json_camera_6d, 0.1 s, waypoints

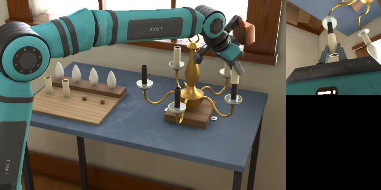R 298 -83 1516, 50 58 64, -50 -42 76, 25. Base. Camera 912, -1 -87 -49
{"arm": {"position": [0.298, -0.083, 1.516], "rotation": [-0.707, 0.703, -0.077, -0.497, -0.416, 0.762], "gripper": 0.025}, "base": [0.000, 0.000, 0.000]}

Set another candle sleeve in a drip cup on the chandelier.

{"arm": {"position": [0.299, -0.058, 1.531], "rotation": [-0.710, 0.701, -0.073, -0.497, -0.424, 0.757], "gripper": 0.021}, "base": [0.000, 0.000, 0.000]}
